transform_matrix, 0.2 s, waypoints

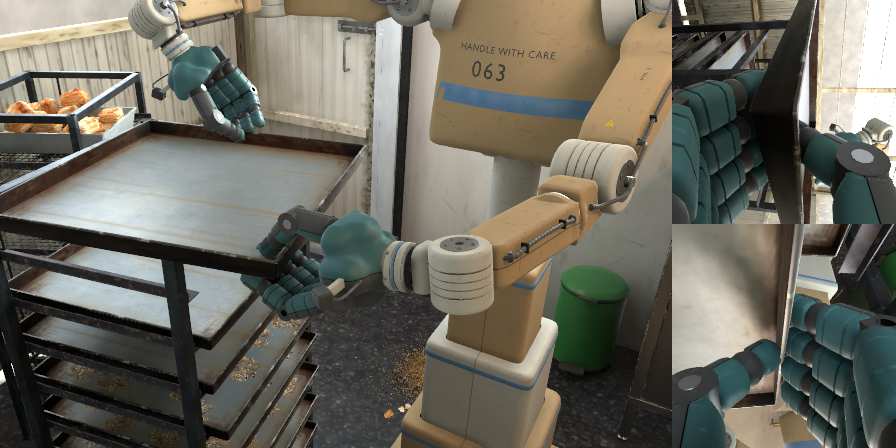R 316 -501 1221, -25 51 -82, -94 -31 9, 0, tips 0 -16 179, 43 8 182, 14 8 182, -14 8 182, -43 8 182. L 658 -149 1198, 2 -99 -17, -4 -17 99, 0, tips 0 3 177, 43 -21 182, 14 -21 182, -14 -21 182, -43 -21 182. Camera 1223 301 1594, -76 -47 -44, -53 85 0
right matrix: 0.211 -0.945 -0.250 0.316 -0.803 -0.313 0.508 -0.501 -0.558 0.094 -0.824 1.221; gripper: 0.000; thumb: 0.000 -0.016 0.179; index: 0.043 0.008 0.182; middle: 0.014 0.008 0.182; ring: -0.014 0.008 0.182; little: -0.043 0.008 0.182
left matrix: 0.999 -0.036 0.025 0.658 0.019 -0.167 -0.986 -0.149 0.039 0.985 -0.166 1.198; gripper: 0.000; thumb: 0.000 0.003 0.177; index: 0.043 -0.021 0.182; middle: 0.014 -0.021 0.182; ring: -0.014 -0.021 0.182; little: -0.043 -0.021 0.182

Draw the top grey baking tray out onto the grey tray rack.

right matrix: 0.217 -0.942 -0.256 0.312 -0.807 -0.320 0.495 -0.533 -0.549 0.100 -0.830 1.209; thumb: 0.000 0.002 0.171; index: 0.043 -0.001 0.178; middle: 0.014 0.000 0.179; ring: -0.014 0.000 0.179; little: -0.043 0.002 0.180
left matrix: 0.997 -0.062 0.038 0.654 0.028 -0.156 -0.987 -0.180 0.067 0.986 -0.154 1.187; thumb: 0.000 -0.009 0.171; index: 0.043 -0.012 0.179; middle: 0.014 -0.012 0.179; ring: -0.014 -0.012 0.179; little: -0.043 -0.012 0.179
